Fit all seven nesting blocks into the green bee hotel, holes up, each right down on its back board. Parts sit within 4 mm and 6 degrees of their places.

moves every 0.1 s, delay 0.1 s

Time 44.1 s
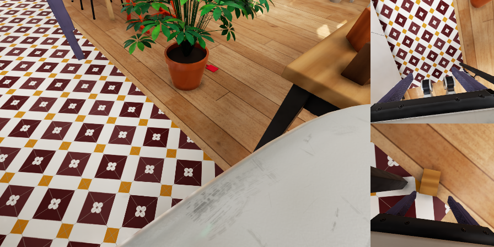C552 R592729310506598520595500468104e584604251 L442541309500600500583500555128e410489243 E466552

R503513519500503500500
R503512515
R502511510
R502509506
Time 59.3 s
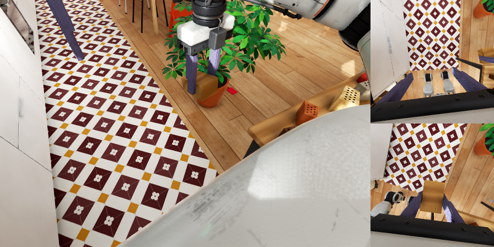C552 R512585351500600500578500562062e583533332 L442541309500600500583500555128e410489242 E466552

R501498500
hold
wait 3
B499500501
B496500505
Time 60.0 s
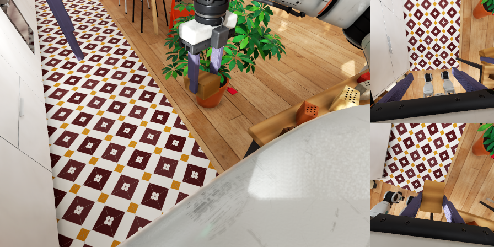C552 R513584351500600500578500562062e584533332 L442541309500600500583500555128e410489242 E466552

B490500511
B483500518
B476499525
R500499499 B470499531
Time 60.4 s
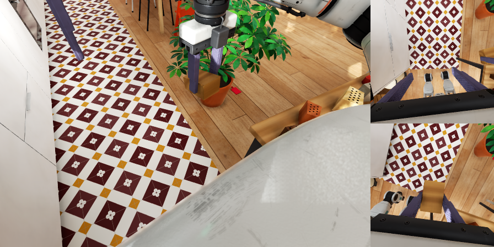C552 R513585351500600500578500562062e584533331 L442541309500600500583500555128e410489242 E466552

L500500499 B465499536
B460499541
B455498547
R500499500 L500499499 B450497552
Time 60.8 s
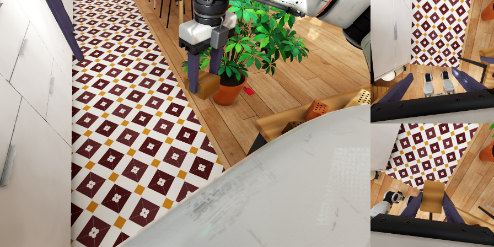C552 R513585351500600500578500562062e584533332 L442541309500600500583500555128e410489242 E466552

B446497556
R499499499 B442497560
B439497564
B436496567
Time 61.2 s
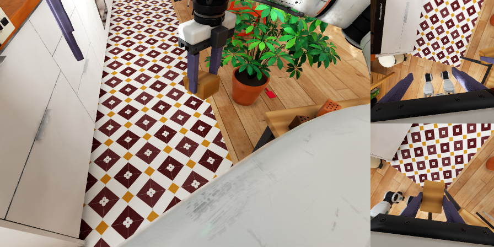C552 R512585351500600500578500562062e583533332 L442541309500600500583500555128e410489242 E466552

B433495570
B431495572
L500500499 B430495574
B429495575
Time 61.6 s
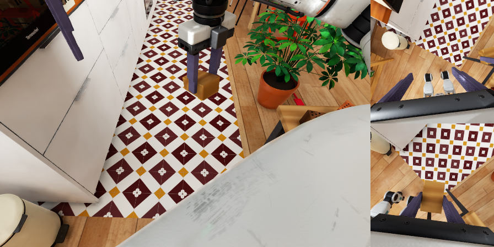C552 R512585351500600500578500562062e583533332 L442541308500600500583500555128e410489242 E466552

B428495575
B428495575
B428495575
B429495574
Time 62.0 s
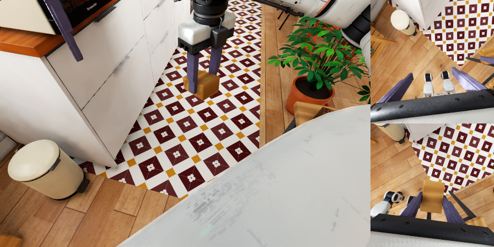C552 R512585351500600500578500562062e583533332 L441541308500600500583500555128e410489242 E466552

B431496572
B433496570
B436496568
B439496564
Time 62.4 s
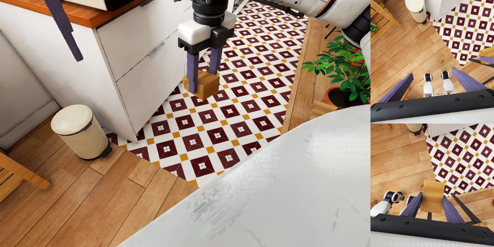C552 R512584351500600500578500562062e583533332 L441541308500600500583500555128e410489242 E466552

L501500501 B442497560
B446497556
B450497552
R501500501 B455498548
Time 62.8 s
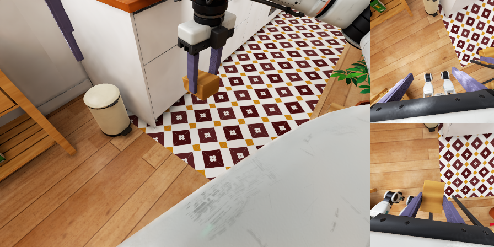C552 R512584351500600500578500562062e583533332 L442541309500600500583500555128e410489242 E466552

B460499542
B465499536
L500500501 B471499530
B477499525
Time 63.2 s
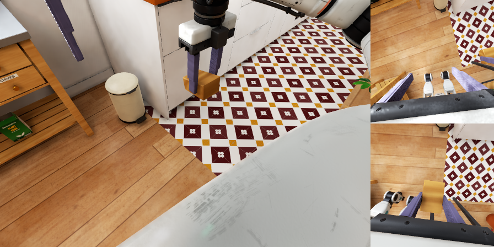C552 R512584352500600500578500562062e583533332 L442541309500600500583500555128e410489242 E466552

B483500519
B488500512
R501500500 L501500501 B494500505
L501500501 B499500498
